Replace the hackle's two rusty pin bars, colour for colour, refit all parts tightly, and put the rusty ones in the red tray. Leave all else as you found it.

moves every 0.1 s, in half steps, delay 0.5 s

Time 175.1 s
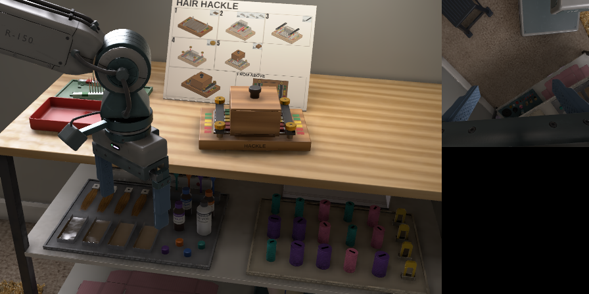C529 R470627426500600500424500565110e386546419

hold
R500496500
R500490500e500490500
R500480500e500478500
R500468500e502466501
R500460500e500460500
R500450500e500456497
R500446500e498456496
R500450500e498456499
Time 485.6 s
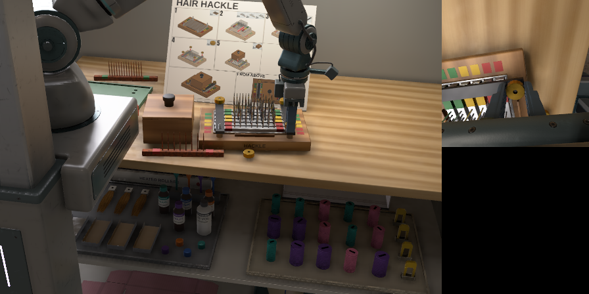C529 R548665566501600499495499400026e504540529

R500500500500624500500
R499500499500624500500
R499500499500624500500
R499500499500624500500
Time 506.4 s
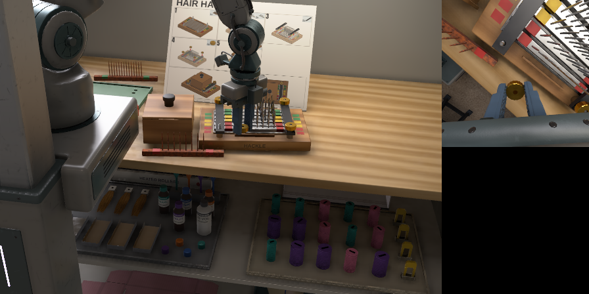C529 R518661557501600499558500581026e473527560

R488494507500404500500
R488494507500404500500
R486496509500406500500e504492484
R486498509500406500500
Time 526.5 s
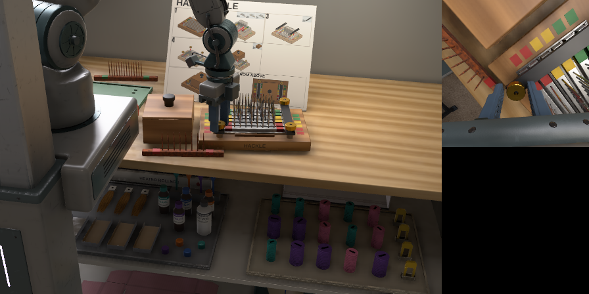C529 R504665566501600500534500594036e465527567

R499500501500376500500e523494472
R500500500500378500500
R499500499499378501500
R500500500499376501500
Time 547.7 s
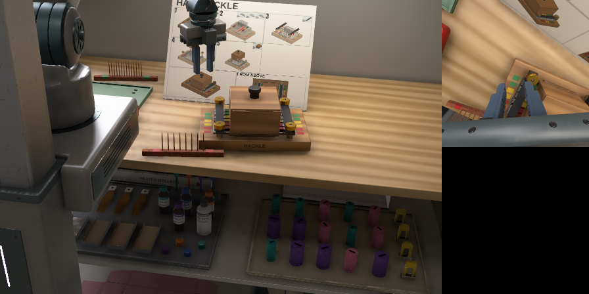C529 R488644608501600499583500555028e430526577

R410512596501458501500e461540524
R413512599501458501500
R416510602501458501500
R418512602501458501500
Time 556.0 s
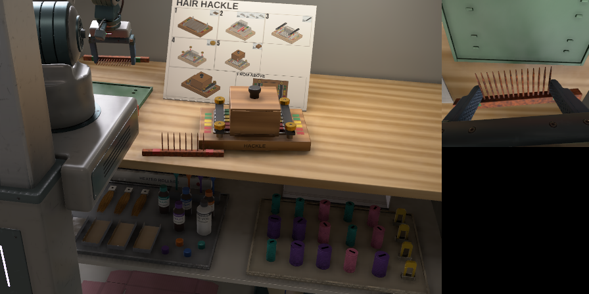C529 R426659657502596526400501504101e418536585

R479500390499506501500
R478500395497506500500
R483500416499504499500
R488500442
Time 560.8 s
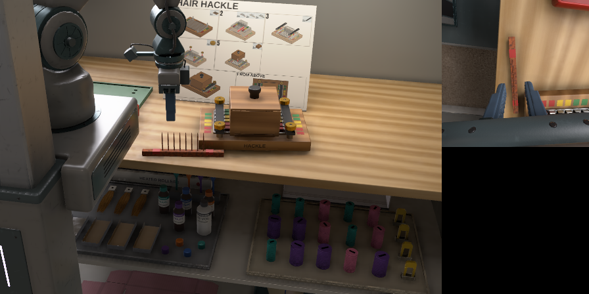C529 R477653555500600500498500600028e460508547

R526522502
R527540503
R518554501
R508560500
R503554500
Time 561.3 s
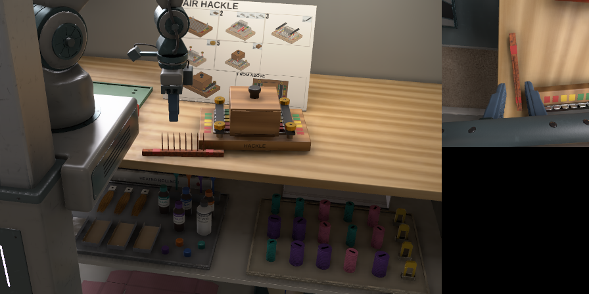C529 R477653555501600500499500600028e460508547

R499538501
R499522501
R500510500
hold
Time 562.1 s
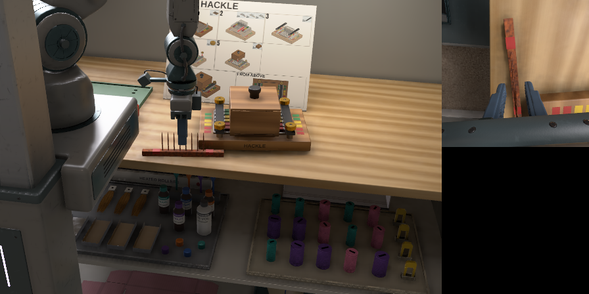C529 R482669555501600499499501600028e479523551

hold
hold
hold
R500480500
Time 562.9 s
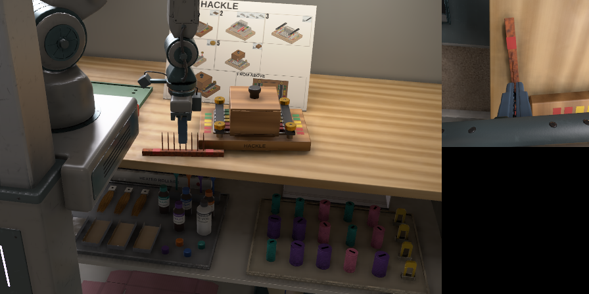C529 R482669555501600499499501600002e479523551

R401468550499506501500
R389492557497506500500
R387500559500506500500
R384502556500506500500
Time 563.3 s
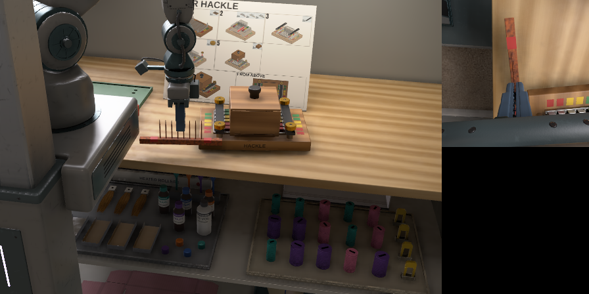C529 R479657557501600500501500600002e464511549

R384500556500506500500
R384500559500506500500
R384502559501504501500
R387502556501504501500
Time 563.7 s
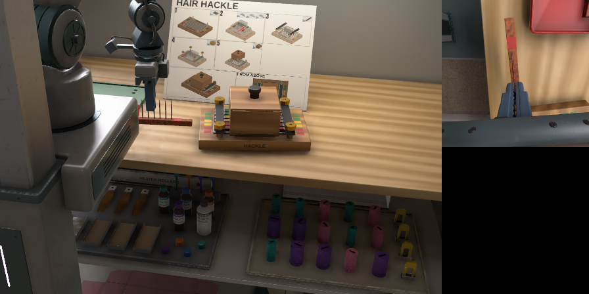C529 R457653569501600499506501600002e442508557

R394500554500506500500
R416500542
R444500527500502500500
R475500512
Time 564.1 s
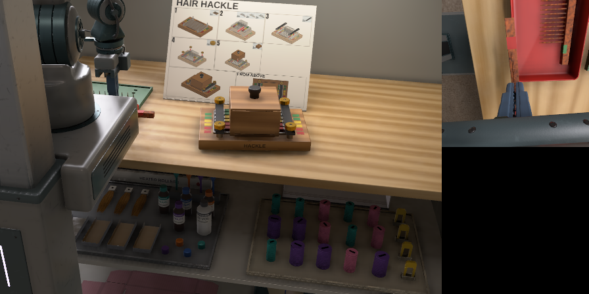C529 R436653579501600499510501599002e423509561

hold
hold
hold
hold
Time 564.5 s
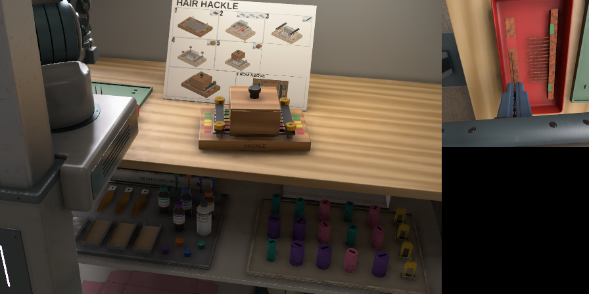C529 R415653590501600499514501599002e399513561

hold
R499520499
R497542497500502500500
R497558500
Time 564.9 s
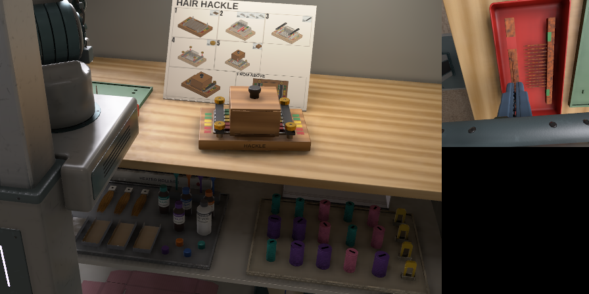C529 R414653590501600499514501599002e398513561

R499562501
R500548500501500501500
R501530499
hold
R499502499
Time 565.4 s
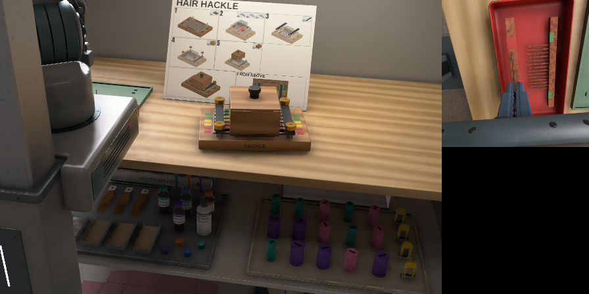C529 R414658590501600499514501599002e400516564

hold
hold
R500500500500500500518
hold
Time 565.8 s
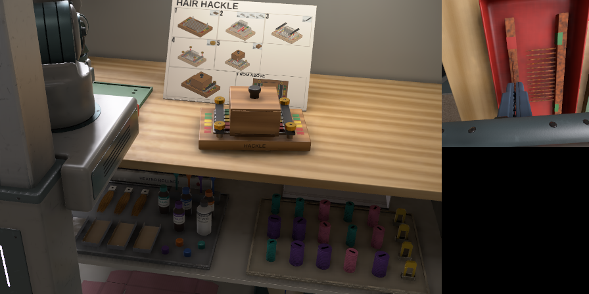C529 R414668590501600500515500599002e407523574

hold
hold
R501498501
R501486501
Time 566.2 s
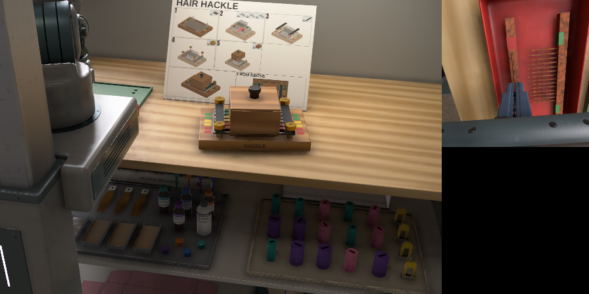C529 R414668590501600500515500599002e407523574

R500468500
R500448497e456464453
R500432497e451456438
R500414500e455448419
R501404501499500499540e466444411
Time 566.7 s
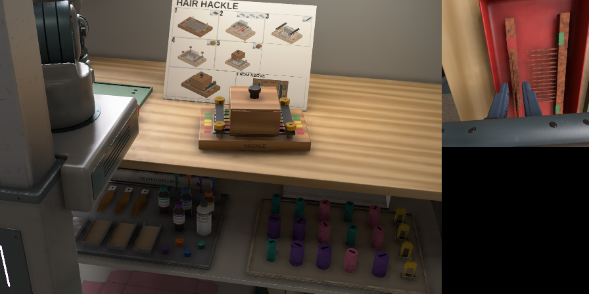C529 R414668590501600500515500599020e406523573

R501420499499500499540e481456427
R501446499500500500540e490472452
R501476501500500500517e495488479
R500492500
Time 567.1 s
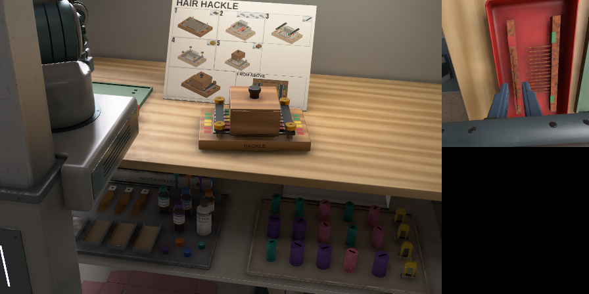C529 R413656590500600500515500599020e398513560

R500500500
hold
hold
hold
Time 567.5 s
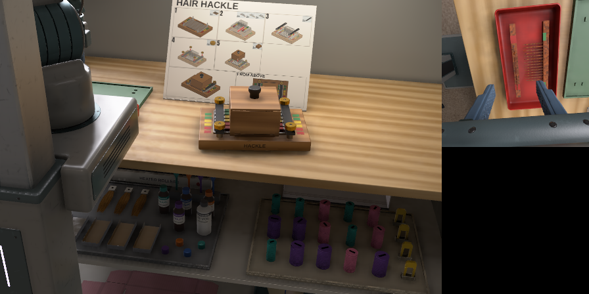C529 R414641590500600500515500599070e395506549

hold
hold
hold
hold
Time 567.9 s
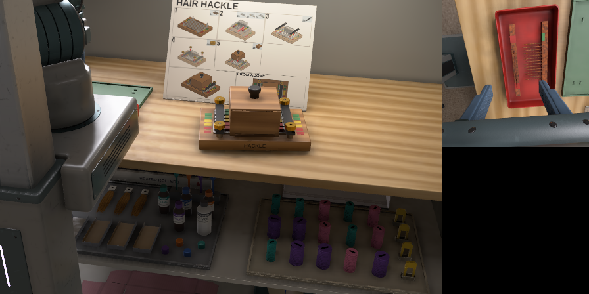C529 R414641590501600500515500599070e395506549

hold
hold
hold
hold
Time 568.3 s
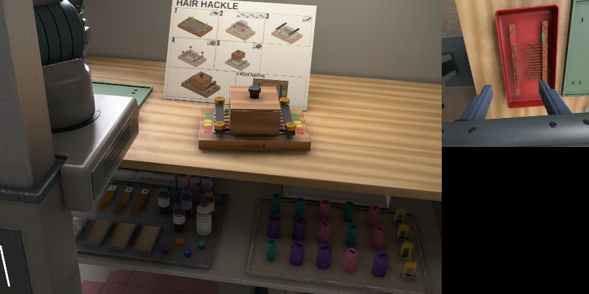C529 R414641590501600500515500599070e395506549

hold
hold
hold
hold
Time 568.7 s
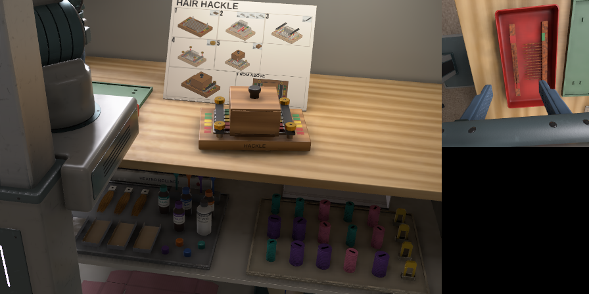C529 R414641590501600500515500599070e395506549

done
